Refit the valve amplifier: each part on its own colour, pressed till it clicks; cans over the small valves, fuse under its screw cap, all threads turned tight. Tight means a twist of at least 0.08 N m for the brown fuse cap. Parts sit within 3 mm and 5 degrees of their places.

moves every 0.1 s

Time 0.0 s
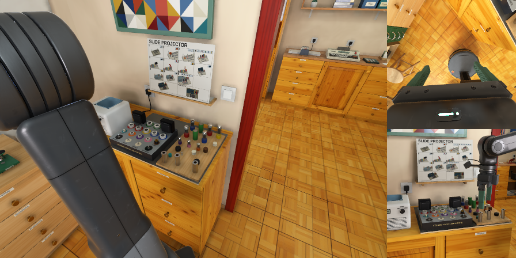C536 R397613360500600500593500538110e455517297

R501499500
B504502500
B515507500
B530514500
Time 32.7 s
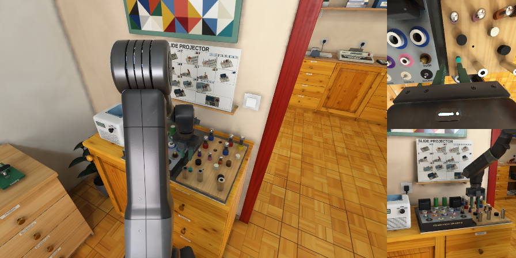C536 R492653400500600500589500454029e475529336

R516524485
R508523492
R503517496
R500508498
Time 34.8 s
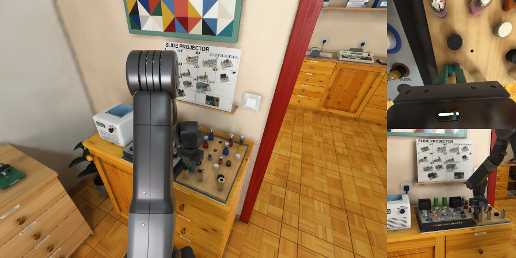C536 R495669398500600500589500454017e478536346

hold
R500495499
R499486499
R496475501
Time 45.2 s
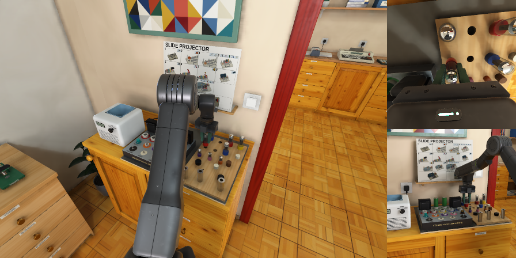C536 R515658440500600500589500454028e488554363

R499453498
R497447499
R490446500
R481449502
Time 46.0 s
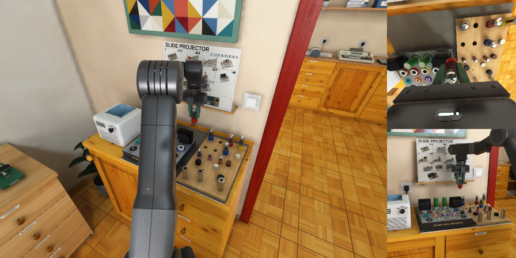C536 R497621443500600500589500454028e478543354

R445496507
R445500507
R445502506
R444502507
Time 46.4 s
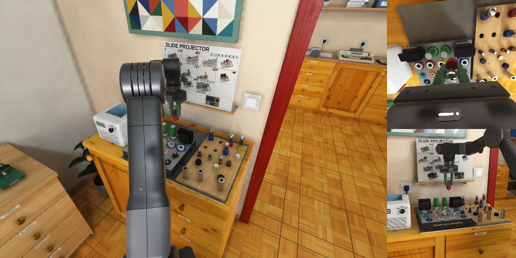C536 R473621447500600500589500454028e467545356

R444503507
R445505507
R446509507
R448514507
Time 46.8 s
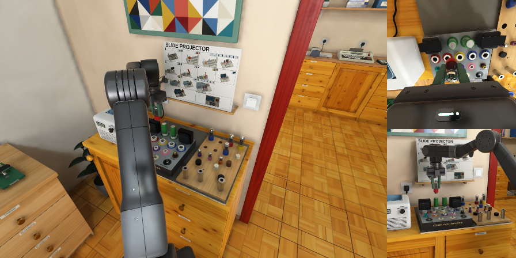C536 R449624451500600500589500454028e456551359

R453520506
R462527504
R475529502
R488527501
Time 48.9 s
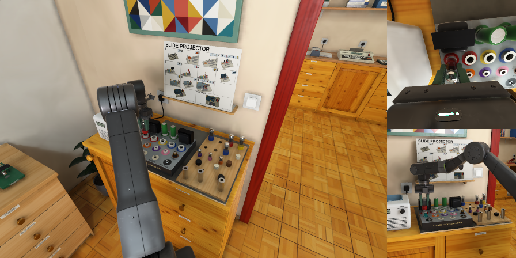C536 R432648453500600500589500454028e446562365

R500506499
R500507499
R501510499
R501513499
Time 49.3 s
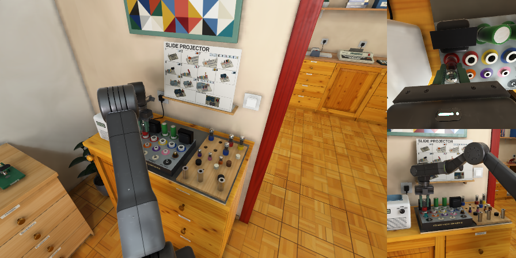C536 R432650453500600500589500454028e446563366

R501514500
R501517500
R501517500
hold
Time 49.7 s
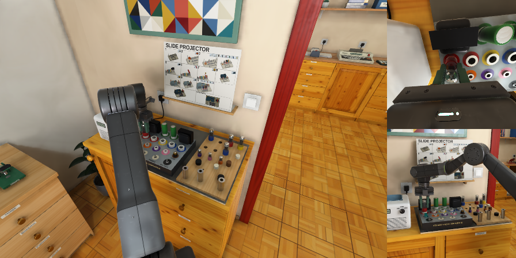C535 R431651454500600501589500454028e445564367

hold
R501508500
R501500500
R501498499
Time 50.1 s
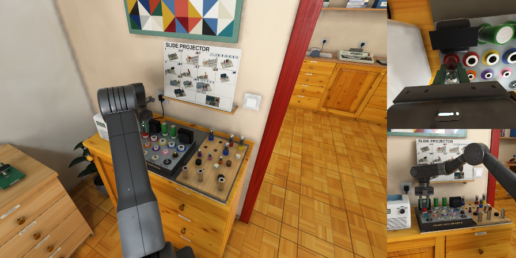C536 R432651453500600500589500454028e446564366

hold
hold
R501498499500500500512
hold
hold
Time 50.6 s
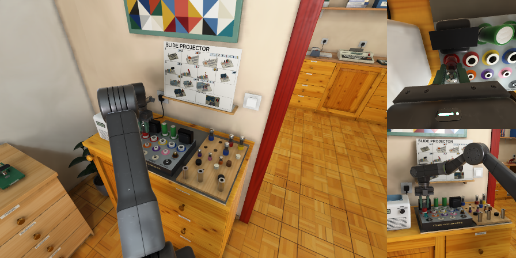C536 R432651453500600500589500454029e446563366

hold
R501499499
hold
R500493499
R500481499
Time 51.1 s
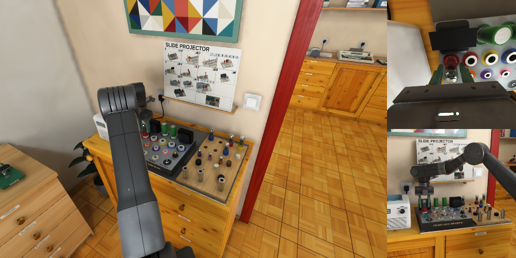C536 R432651453500600500589500454040e446563365

R501467499
R503456499
R514458498
R533471497501500499500
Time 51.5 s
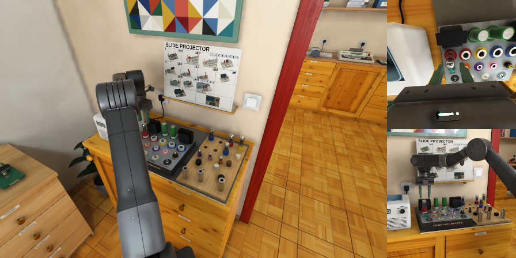C536 R434634453500600500589500454040e448558363

R548486496502501499500
R554497496503500499500
R556504496504500498500
R556505496505500497500
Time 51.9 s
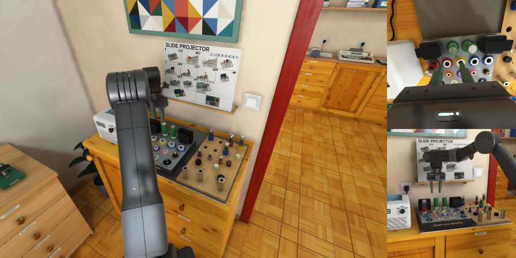C536 R453631452501600504589500454040e459550359

R555504496506500496500
R555504496507500496500
R556505497507500496500
R556504497507500496500
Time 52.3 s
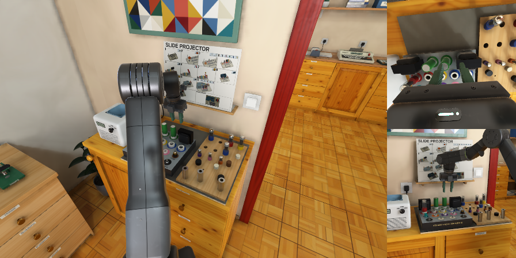C536 R481634451507599514589500454040e469545355

R555504497508500496500
R555504497508500495500
R555504496508500495500
R555504496507500496500
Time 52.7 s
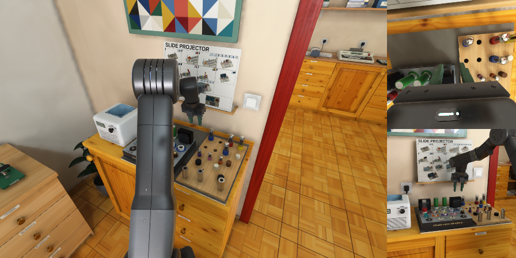C536 R502636450512596524589500454040e479542353

R555503496507500496500
R555504497507501497500
R555504496506501497500
R555504496504500497500
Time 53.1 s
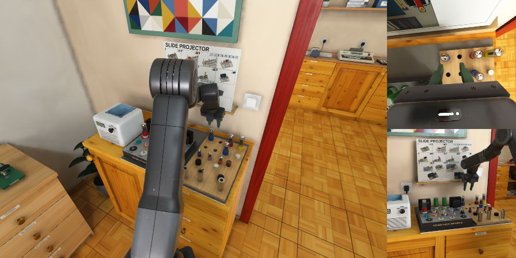C536 R529638448518592534589500453040e489542352

R552505496503500498500
R547509496503500499500
R536514496502500499500
R520517497
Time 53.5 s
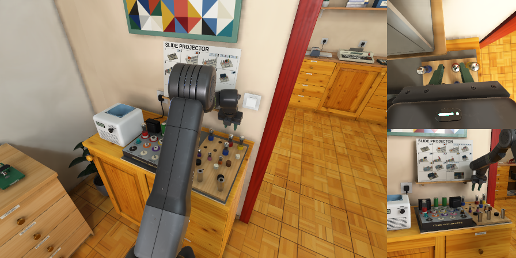C536 R549643447519591538589501454040e499546353

R508515498
hold
hold
hold
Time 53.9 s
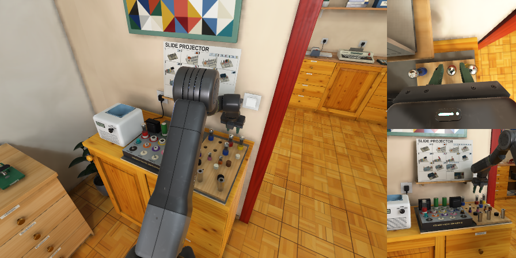C536 R552647447519591538589500454040e500548355

hold
hold
R498499499
hold
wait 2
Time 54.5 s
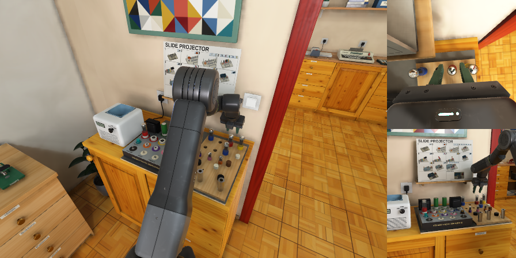C536 R551647447519591538589500454040e500547355

R500510498
R500522498
R499530499
R499530499
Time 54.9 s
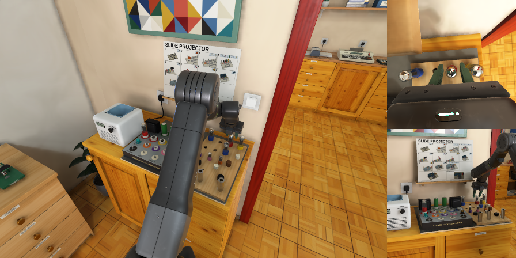C536 R551657447519591537589500454040e501551358

R499525498
R500515499
R500506499
hold
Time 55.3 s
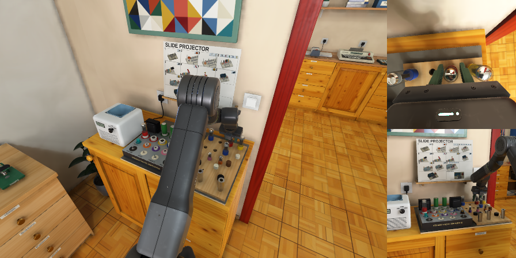C536 R552663447519591538589500454040e502555361

hold
R499499499500500500460
hold
hold
hold
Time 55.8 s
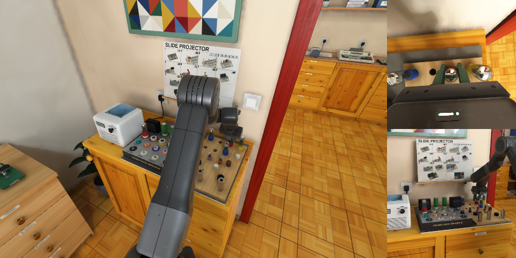C536 R551663447519591537589500454028e502555361

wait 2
R500498498
R500490499
R499480499
R498468499
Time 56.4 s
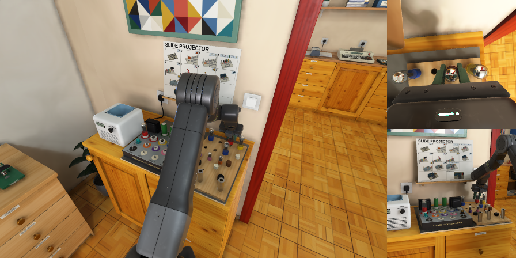C536 R551657447519591537589500454028e502553359

R495461499
R487455499
R479455499
R469459499
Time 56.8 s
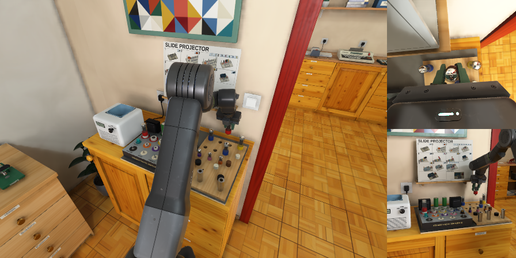C536 R546641447520591538589500454028e497544353

R462465499
R456472499
R453479500
R450485500
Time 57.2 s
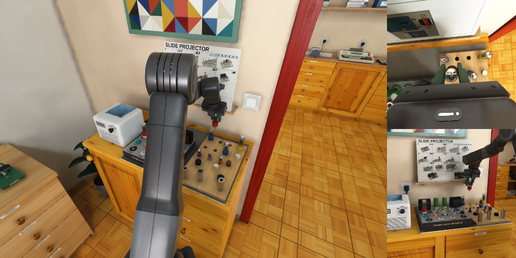C536 R526628448520591537589500454028e487537347

R449488500
R448489500
R448491500
R448491500
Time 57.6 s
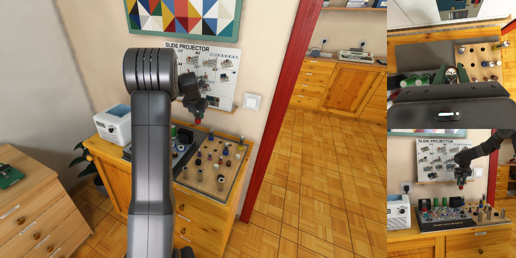C536 R503624448520591537589500454028e477534343

R448491500
R449491500
R449491500
R448491499
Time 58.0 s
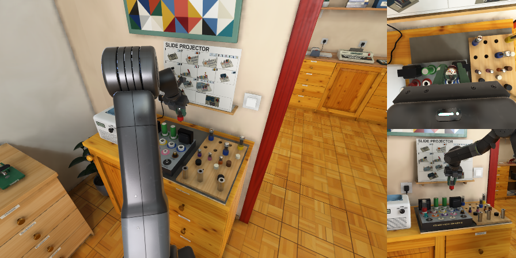C536 R484621449520591537589500454028e468533341

R448492500
R448497500
R449503500
R452512500
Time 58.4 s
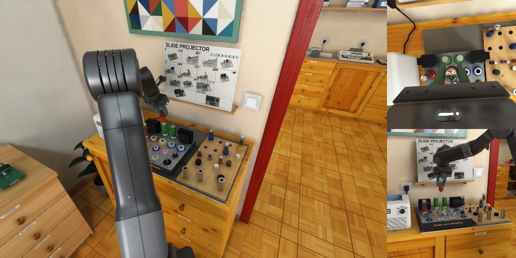C536 R458621449520591537589500454028e459535341

R457521500
R468531500
R480536499
R491532499
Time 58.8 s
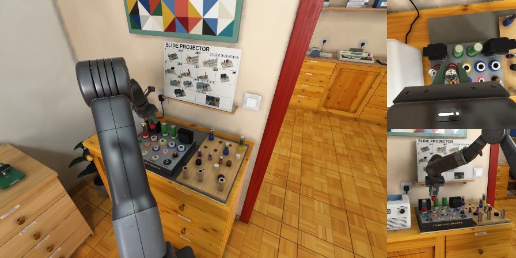C536 R446635449520591537589500454028e451540346

R497523499
R500513499
hold
hold
hold
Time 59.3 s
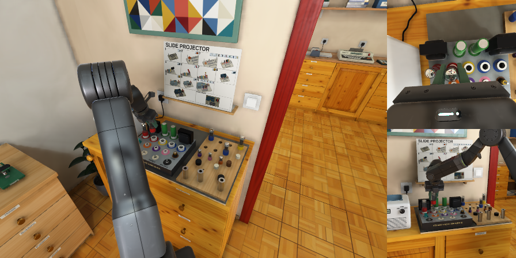C536 R446639450519591537589500454028e450542348

hold
hold
R501499499
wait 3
R500504499
R500509498
R500514498
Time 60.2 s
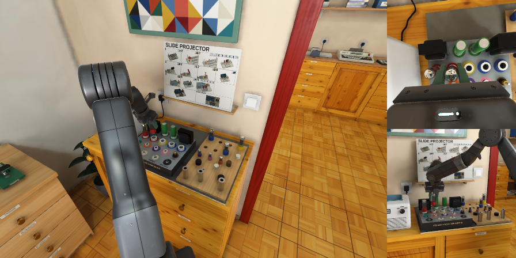C536 R446642449520591537589500454028e450543349

R500515499
R500513499
R500508499
R500506499
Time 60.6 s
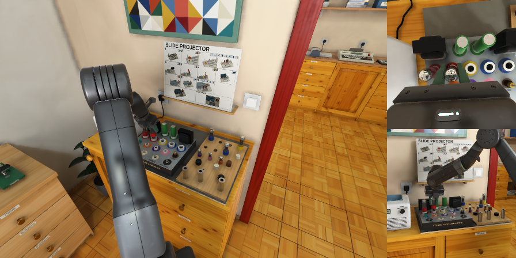C536 R446647449519591537589500454028e449545351

R501506499
R501506499
R501508499
R500511499
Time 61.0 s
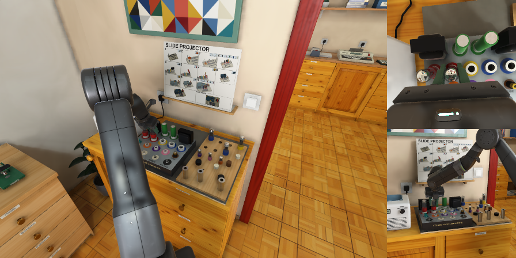C536 R446649450519591538589500454028e448546352

R500512499
R501515499
R501515499
hold
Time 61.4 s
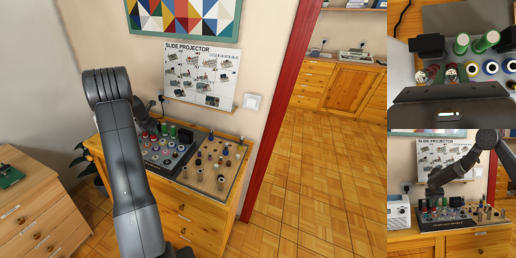C535 R446651450520590538589500454028e448547353

hold
R501506499
R501500499
R501498499
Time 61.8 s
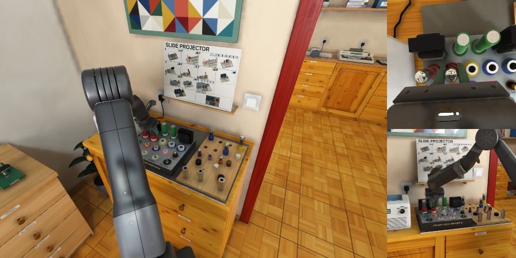C536 R446650449520590538589500454028e448546352

hold
hold
hold
R500498499500500500512
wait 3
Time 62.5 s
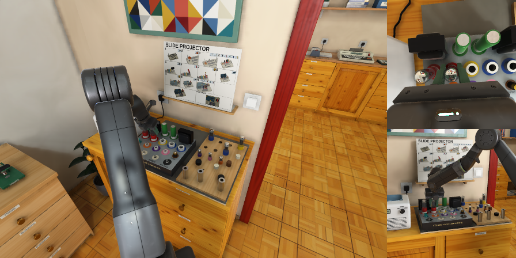C536 R446650449519591538589500454036e448546352

hold
hold
R500498499
R500488499
R501474499
